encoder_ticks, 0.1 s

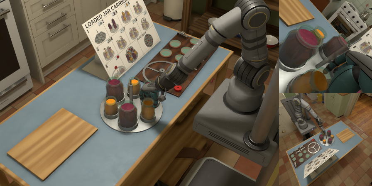R joints -72 9 -27 136 -68 22 108, 360 217 891, -1 2 -100, 100 0 -1, 27, tips 13 12 104, 13 66 105, 5 37 53. Torso joints 536. Base. Camera -148 986 1816, 42 -59 -69, -81 -59 0
1233,2152,1745,3595,1269,2304,3282,27,13,12,104,13,66,105,5,37,53,536,0,0,2048

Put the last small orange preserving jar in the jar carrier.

1227,2174,1740,3598,1229,2288,3333,12,14,32,100,15,47,102,5,37,53,536,0,0,2048
